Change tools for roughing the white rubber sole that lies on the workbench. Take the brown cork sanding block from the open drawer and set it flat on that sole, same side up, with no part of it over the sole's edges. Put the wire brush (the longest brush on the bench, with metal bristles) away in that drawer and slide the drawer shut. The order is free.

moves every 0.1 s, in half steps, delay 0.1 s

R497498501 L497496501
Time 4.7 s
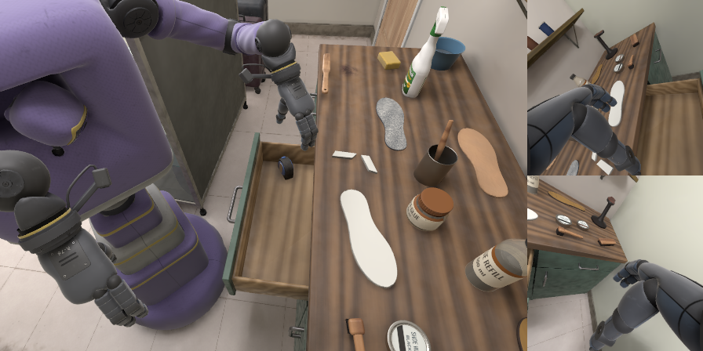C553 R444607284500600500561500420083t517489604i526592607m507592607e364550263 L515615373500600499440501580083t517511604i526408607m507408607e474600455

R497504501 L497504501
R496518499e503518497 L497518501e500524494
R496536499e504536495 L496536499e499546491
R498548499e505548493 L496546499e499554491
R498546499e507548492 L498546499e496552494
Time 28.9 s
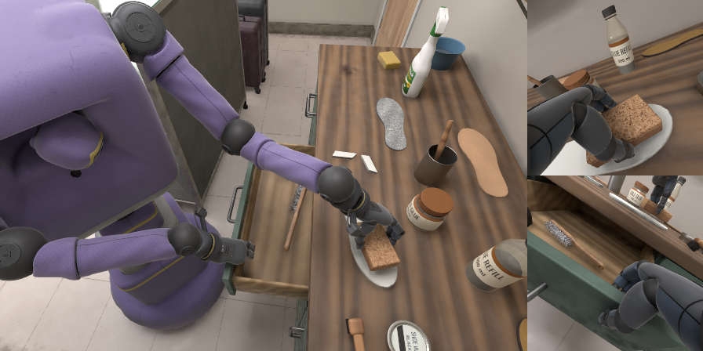C553 R478684328501598521599502487022t517514606i526552605m507552605e387616301 L560652319506595470402501481056t517495606i526423606m507423606e480627380

L500504494500498500500
L500506496
L501506498
L500508500
L499510502
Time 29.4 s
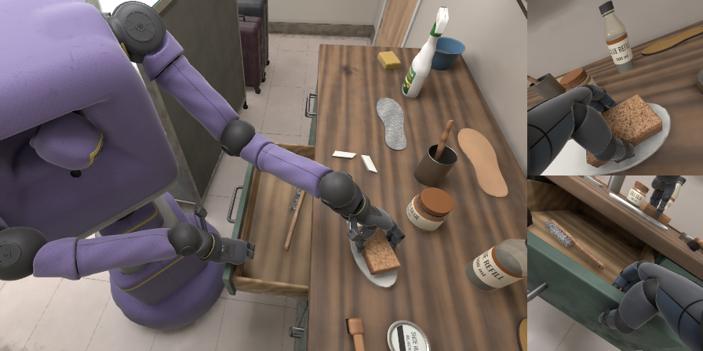C553 R478684328501598521599502487022t517514606i526552605m507552605e387616301 L561654317507595470402501480056t517495606i526423606m507423606e480626379

L499510502
L499508502
R499498502500500500500 L499498502
hold
hold
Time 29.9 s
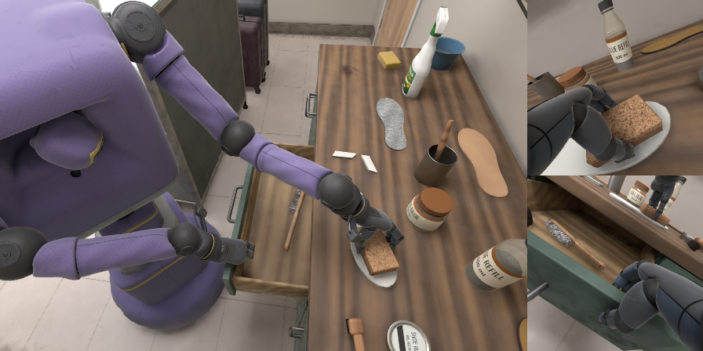C553 R478684328500598521599503487022t517515606i526553605m507553605e387616301 L561655317506595470402500480056t517495606i526424606m507424606e480626379

hold
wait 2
R500498500t502523495i500490495m500495498 Lt501480498i500514498m500508499
R497498501t500504500i500498500m500499500 Lt500497500i500502500m500501500
R496498500t500498500i500502500m500502500 Lt500502500i500498500m500498500
R493498502t500496500i500503500m500504500 L497496501t500503500i500496500m500496500
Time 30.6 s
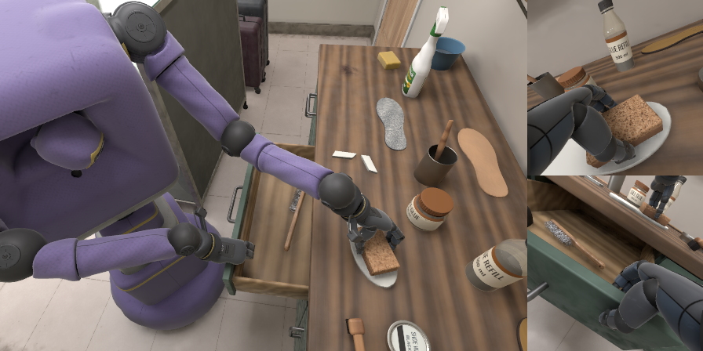C553 R478684328500598521599502487024t517514606i526554606m507554606e387616300 L561655317507595470402500480058t517497605i526423606m507423606e480626379

Rt500494499i500509500m500509500 Lt500508500i500492500m500492500
R491496501t500486499i500522500m500520500 L496492500t499511499i500490500m500490500
R492478499t500492499i500519500m500519500 L493474506501500498500t499507500i500494500m500494500
R491458497t500496500i500512500m500512500 L490456516503502497500t500502500i500498500m500498500
R488434493499500497500t500501500 L480444531505502491500
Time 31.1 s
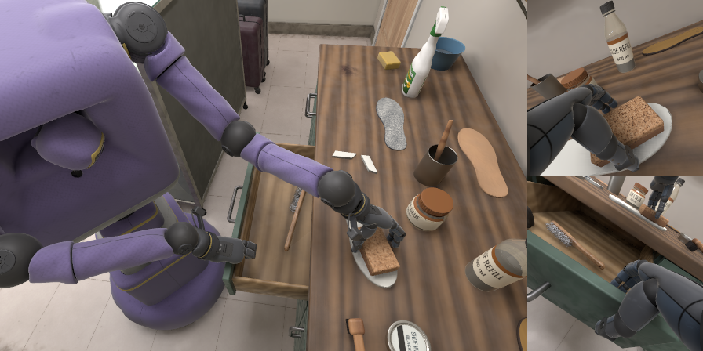C553 R477681328501598521599502487055t517503605i526574606m507574606e385616298 L560652318507595471402501480079t517508605i526413606m507413606e480627379

R478420490500500496500t500502500 L464444544510502484500
R467412486 L446454559513504477500t500499500
R456414480500500496500 L430468568516506474500
R456428469500500496500 L415482569517508472500
R458446457501500496500e457486450 L409492562514508473500e452540589
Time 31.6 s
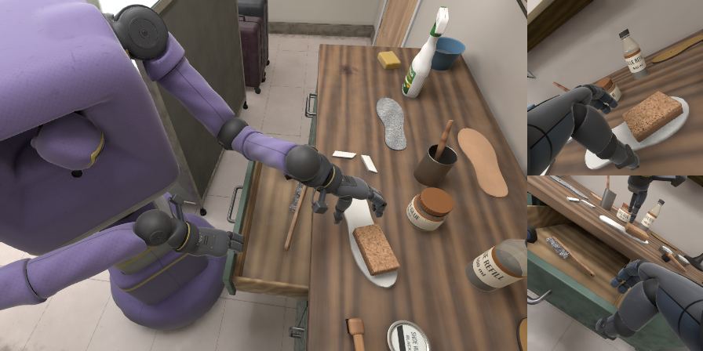C553 R471663324504598520599499487055t517505605i526575606m507575606e379610283 L550642331521596479403518484076t517506605i526414606m507414606e475635393

R460460441502500501500 L403502556512508474500e449534588
R461468426 L399506550508508477500e442528583
R457468425 L398510546508508479500e438522577
R456468435 L398514541507508481500e436514575
R462474454 L396520539504508482500e434506574
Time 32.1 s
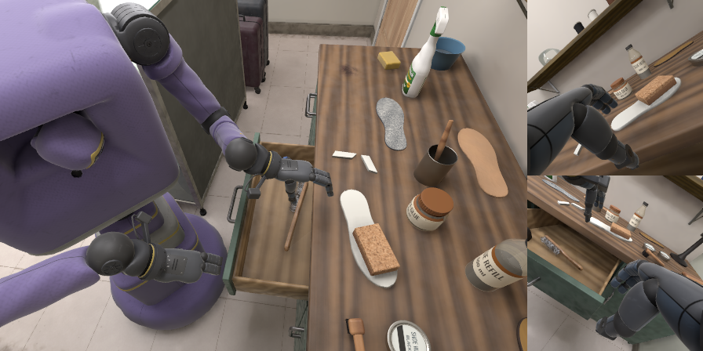C553 R459651306505598520599498487055t517505605i526575606m507575606e367604269 L522643347543589487410543494076t517505605i526414606m507414606e459644416

R472482471 L396524539504508484500
R486490486 L399528537504510484500
R495496496499500502500 L401532538504510484500
L403538537501510485500e439476573
L405546538501510485500e449470571
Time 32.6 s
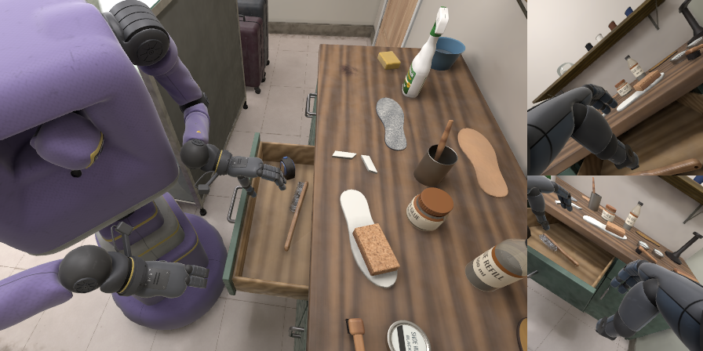C553 R455648300504598520599498487055t517505605i526575606m507575606e360601264 L498650356554583486416555503076t517505605i526414606m507414606e440643437

L411552540502512484500e455466564
L416558542499512485500e462466556
L422564544499512485500e473468545
L427570543499512485500e481474534
L433576544499512485500e489482519
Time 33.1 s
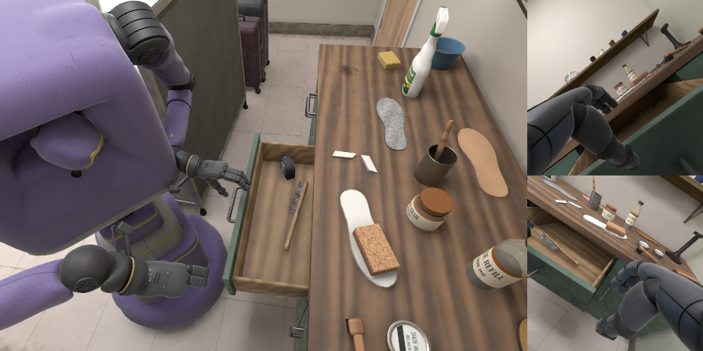C553 R455648300504598520599499487055t517505605i526575606m507575606e360601264 L475665366563575481426566511076t517505605i526414606m507414606e428634453

L442578541499512487500
L460572534497510490500
L478564526496508492500
L501548513498506495500
L524534505
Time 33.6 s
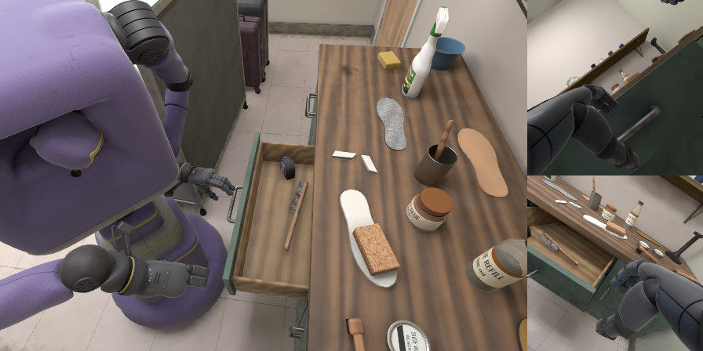C553 R455648300504598520599499487055t517505605i526575606m507575606e360601264 L463686375570566472436575517076t517505605i526414606m507414606e426632455

L539516499
L547504494
L556498493
L576500490
L607504486502498501500m500495500
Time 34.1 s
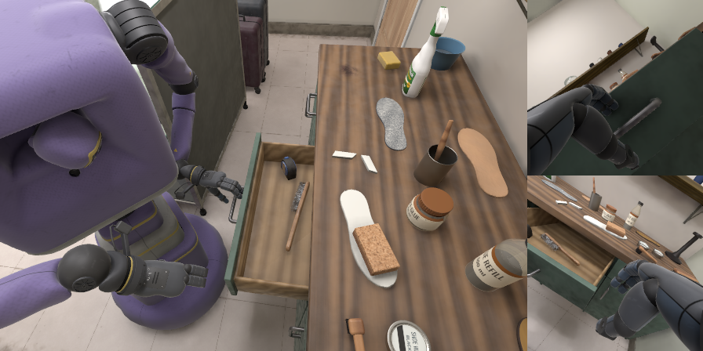C553 R454648300504598520599499487055t517505605i526575606m507575606e360601264 L470689375570565471437575518072t517505605i526418606m507418606e431634453

L623504483m500493500
R502498501 L628504483m500492500
L627502485m500492500
L623502485m500491500
L614500486500498506500m500491500
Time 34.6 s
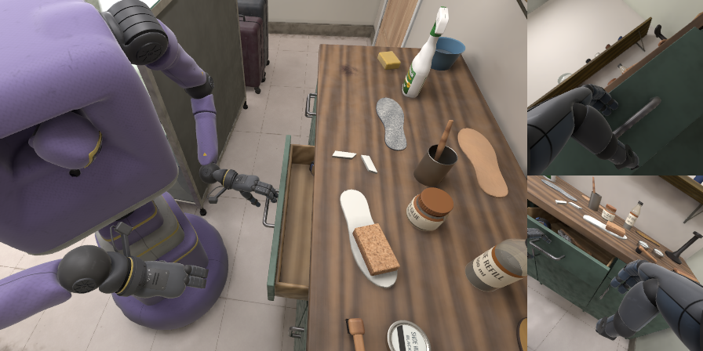C553 R454648300504598520599499487055t517505605i526575606m507575606e360601264 L500689370571565472438576518072t517505605i526418606m507418606e444635449

R501498503 L593500490m500490500
L570500494m500490500
L543500499m500490500
Lm500490500
Lm500489499
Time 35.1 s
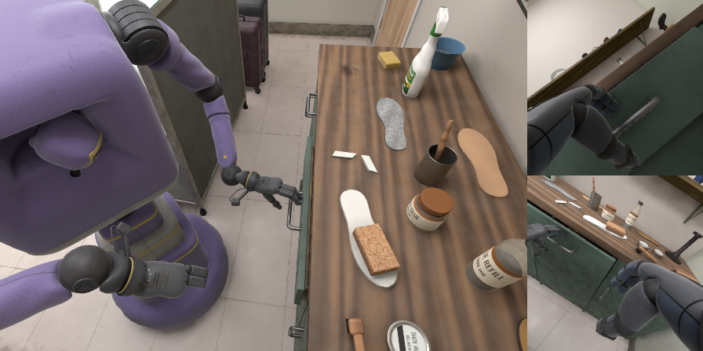C553 R454648300504598520599499487055t517505605i526575606m507575606e360601264 L515689368570566472436575518074t517505605i526416607m507416607e453635445

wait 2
Lm500488499
R503498503
Lm500487498
hold
R502500501 Lm500487498
Lm500487498
Lm500486498
L518498502
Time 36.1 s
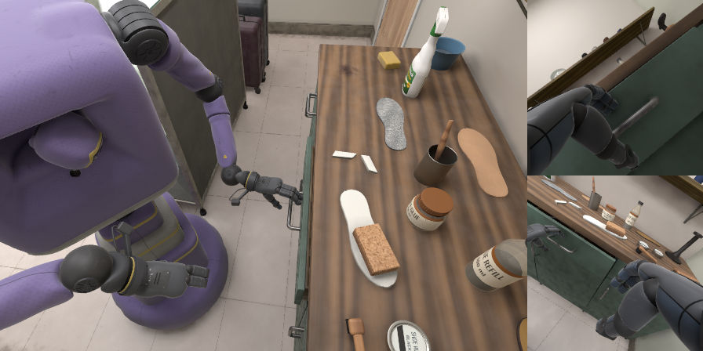C553 R455648300504598520599499487055t517505605i526575606m507575606e361601264 L515689368570566472436575518075t517505605i526416607m507416607e453635445

L523498502
L528498500
L530498500501498503500m500485498
L530498500
L528498500m500485497
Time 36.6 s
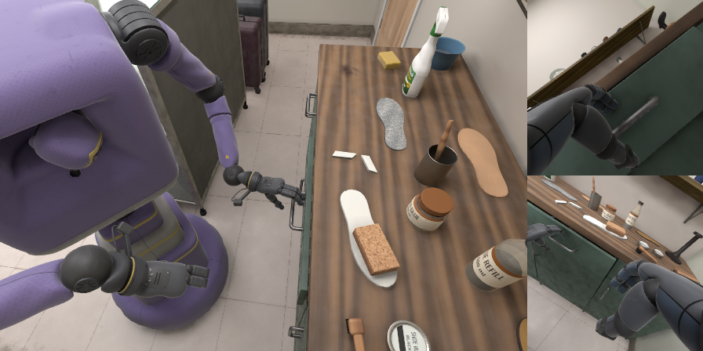C553 R455648300504598520599499487055t517505605i526575606m507575606e361601264 L516689368570566472436575518075t517505605i526415607m507415607e453636445

L528498500
L527498501m500485497
L529498502m500485497
L530498500
L530498500m500485497
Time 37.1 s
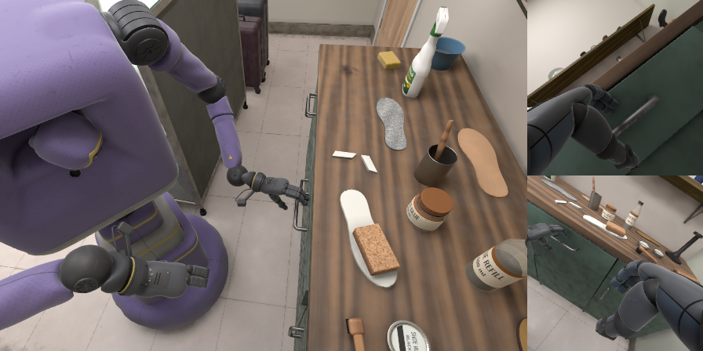C553 R455648300504598520599499487055t517505605i526575606m507575606e361601264 L520690367570566472436575518076t517505605i526414607m507414607e455636444

L527496501
L527496501
L530496500
L530496500
L529496502m500485497
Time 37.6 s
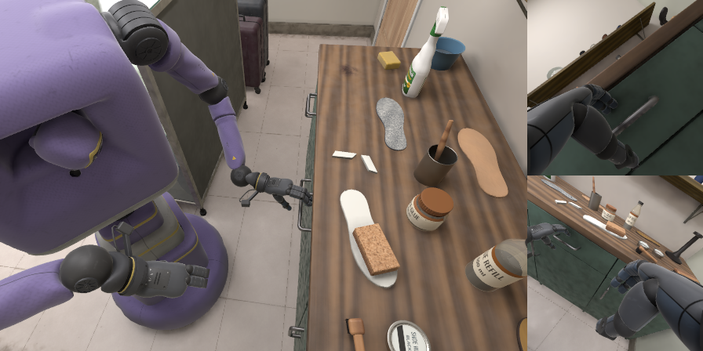C553 R455648300504598520599499487055t517505605i526575606m507575606e361601264 L523690367570566472436575518076t517505605i526414607m507414607e456636443

L529496502
L532498501
L536498500
L540500500m500482497
L500500504499500502500
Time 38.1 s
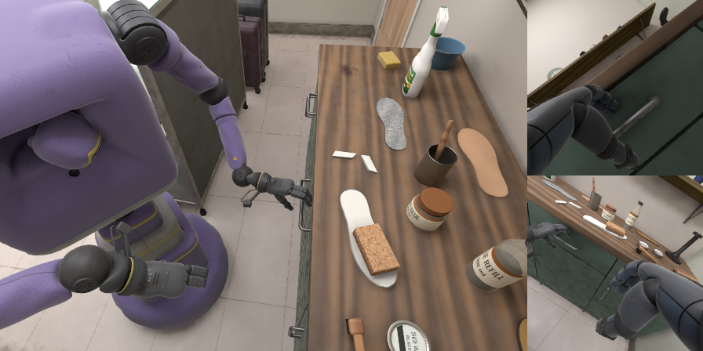C553 R454648300504598520599499487055t517505605i526575606m507575606e361601264 L524689367570565472437576518073t517505605i526417606m507417606e457636442

L500502504m500479497
hold
L509496499500500504500
Lm500486497
Lm500487497
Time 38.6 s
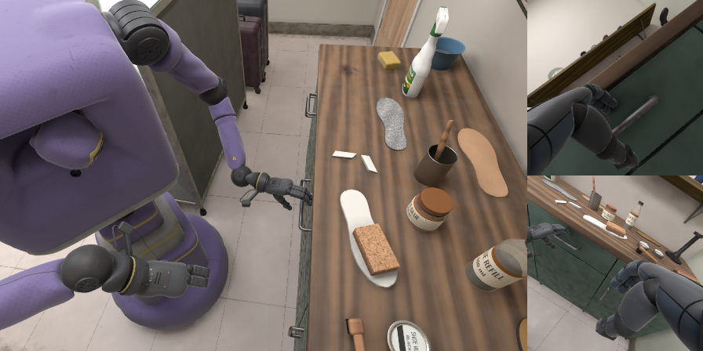C553 R455648300504598520599499487055t517505605i526575606m507575606e361601264 L523690367570565472437575518079t517505605i526411606m507411606e456636443

L495494502500500504500
L469490508m500488497
L436488511m500490498
L410486514m500502501
L412486513m500506501
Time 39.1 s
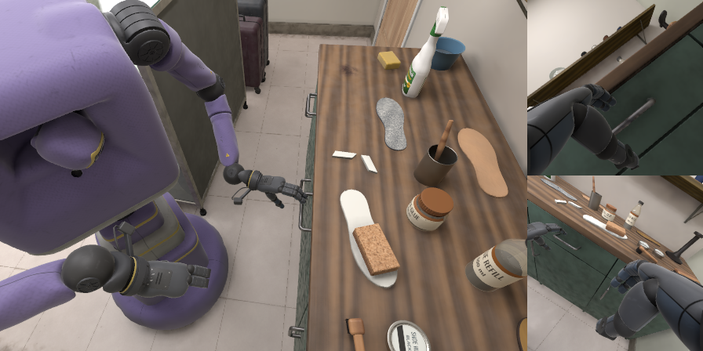C553 R455649300504598520599499487055t517505605i526575606m507575606e361601264 L517689369569567473435574518083t517505605i526407606m507407606e453635446

L433488509
L460492504
L482496502m500502500
Lm500501500
hold
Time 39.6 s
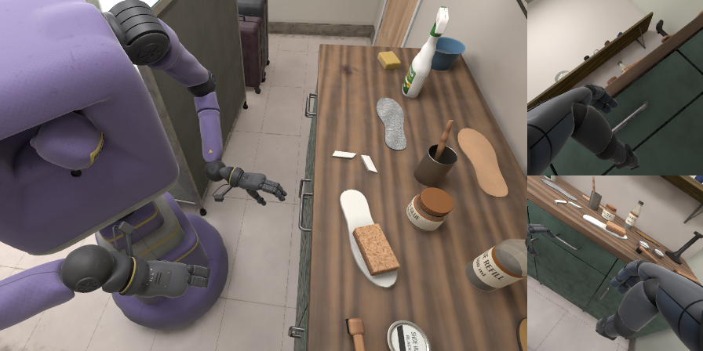C553 R455648300504598520599499487055t517505605i526575606m507575606e361601264 L502687370569567473435574518077t517505605i526413606m507413606e446634450

hold
hold
hold
L500498500
hold
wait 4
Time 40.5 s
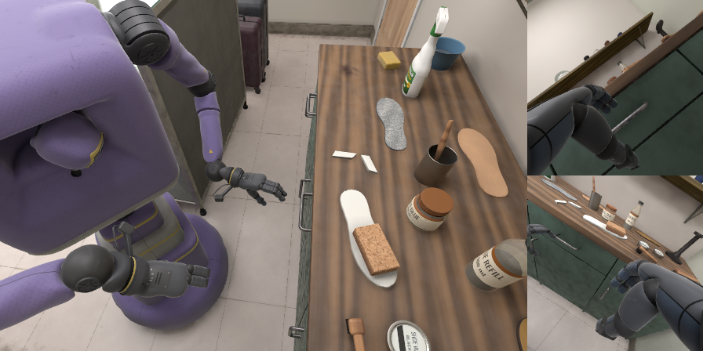C553 R455648300504598520599499487055t517505605i526575606m507575606e361601264 L502687370569567472435574518076t517506605i526414606m507414606e446634450

hold
hold
hold
hold
hold
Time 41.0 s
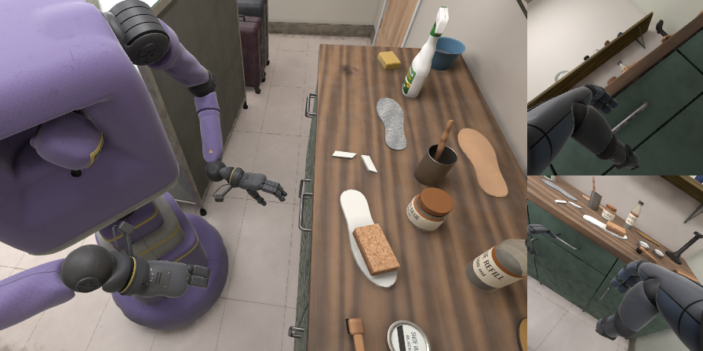C553 R455648300504598520599499487055t517505605i526575606m507575606e361601264 L502687370569567472435574518076t517506605i526414606m507414606e446634450

done
